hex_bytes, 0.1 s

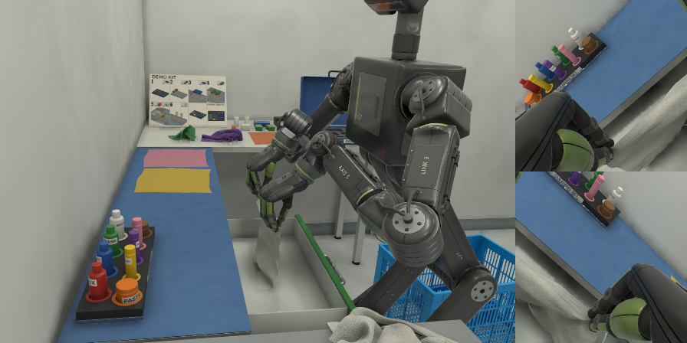R 30 436 1108, 1 100 0, -96 1 -29, 0, tips 13 40 126, 22 50 125, 4 51 127, -13 47 122, -28 48 109. L 62 438 923, -1 100 -1, 100 1 5, 0, tips 14 -39 125, 21 -48 125, 4 -48 126, -13 -47 122, -28 -49 109. Base. Camera 1321, 2 32 95, 100 -5 0

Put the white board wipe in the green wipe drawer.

8037EE814800800800FFF800800800800800800800800800800800800800800800803814813800800800FF7800800800800800800800800800800800800800800800800800800
